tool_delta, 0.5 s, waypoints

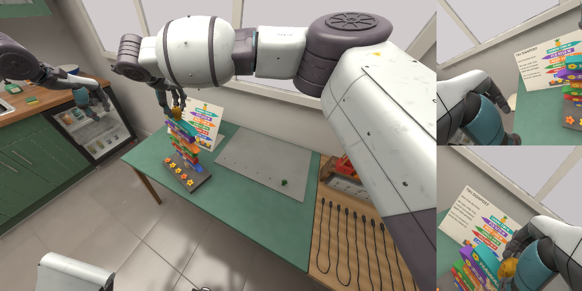R -185 335 537, 0 100 0, 40 0 92, 36, tips 21 30 153, 34 84 154, 9 90 155. L -456 314 489, 0 100 0, -4 0 -100, 26, tips 22 -26 153, 22 -90 155, 9 -55 93. Base. Head 12 46. Camera 752, 0 71 70, 100 0 0

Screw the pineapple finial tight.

R497499500501501443511t500494500i500507500m500503499 L501500500500500500499t500500500i500500500m500500500 B500500500 E500500
